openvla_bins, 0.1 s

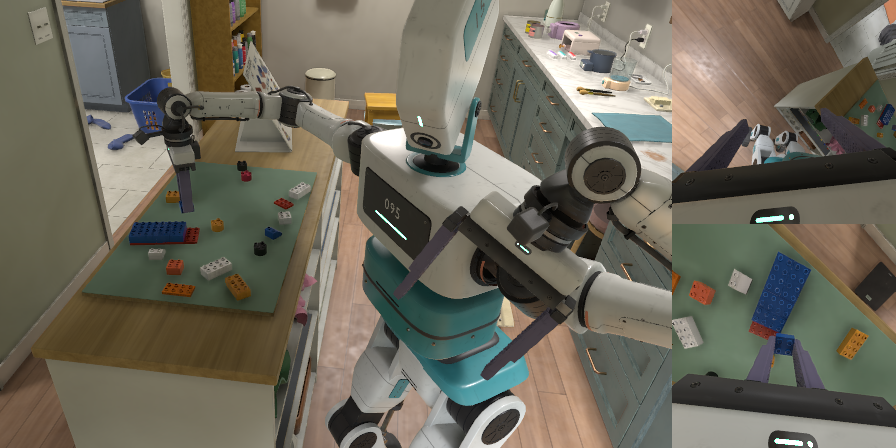R -374 -52 1332, -4 84 54, -39 -51 77, 30. L 136 126 651, -46 71 53, -72 -65 25, 128. Base. Camera 770, 4 -84 -53

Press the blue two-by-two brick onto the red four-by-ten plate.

131 134 122 127 139 135 40 128 128 128 128 128 128 255 128 128 128
